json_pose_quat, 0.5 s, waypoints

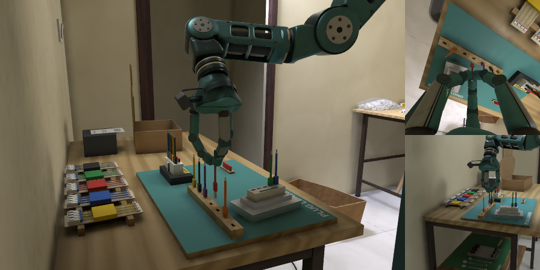R 536 -78 125, 0 0 -100, -1 -100 0, 0, tips 0 -9 152, 7 4 152, -7 4 152. Base. Camera 779 470 302, -36 -91 -21, -93 37 -1
{"arm": {"position": [0.536, -0.078, 0.125], "rotation": [0.001, 1.000, -0.005, 0.000], "gripper": 0.000, "thumb": [0.000, -0.009, 0.152], "index": [0.007, 0.004, 0.152], "middle": [-0.007, 0.004, 0.152]}, "base": [0.000, 0.000, 0.000]}

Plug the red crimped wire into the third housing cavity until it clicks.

{"arm": {"position": [0.497, -0.074, 0.141], "rotation": [-0.003, 0.955, -0.296, 0.002], "thumb": [0.000, -0.005, 0.150], "index": [0.000, 0.000, 0.149], "middle": [-0.001, 0.001, 0.148]}}
